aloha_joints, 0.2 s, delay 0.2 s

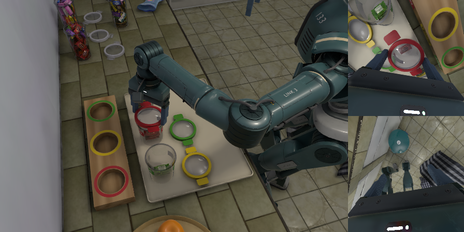R joints 108 52 -89 120 -73 97 -111, 371 -190 194, 0 0 -100, 0 -100 0, 110. L joints 99 68 -95 87 -94 96 -72, 474 455 124, -1 13 -99, 100 -1 -1, 92. Torso joints 376. Base. Camera 146 897 772, 31 -56 -77, -88 -48 0
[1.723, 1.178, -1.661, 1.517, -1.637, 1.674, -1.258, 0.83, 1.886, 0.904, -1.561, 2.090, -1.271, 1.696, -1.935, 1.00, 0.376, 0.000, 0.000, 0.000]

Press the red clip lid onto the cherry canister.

[1.693, 1.196, -1.634, 1.449, -1.539, 1.639, -1.333, 0.74, 1.886, 0.904, -1.561, 2.090, -1.272, 1.696, -1.936, 1.00, 0.376, 0.000, 0.000, 0.000]
